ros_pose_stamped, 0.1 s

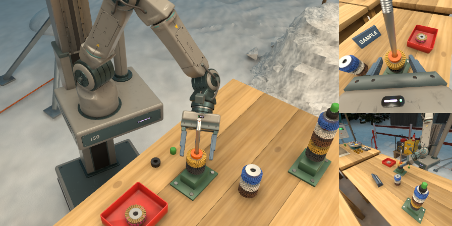R 522 137 110, 64 -52 -57, -63 -78 0, 74. Camera 1070 -262 869, -65 37 -67, 49 87 0
pose: {position: {x: 0.5219, y: 0.1368, z: 0.1095}, orientation: {x: 0.836, y: -0.297, z: 0.435, w: 0.154}}
gripper: {position: 0.0735}

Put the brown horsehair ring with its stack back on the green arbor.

pose: {position: {x: 0.5041, y: 0.1564, z: 0.1137}, orientation: {x: 0.837, y: -0.295, z: 0.435, w: 0.153}}
gripper: {position: 0.0760}
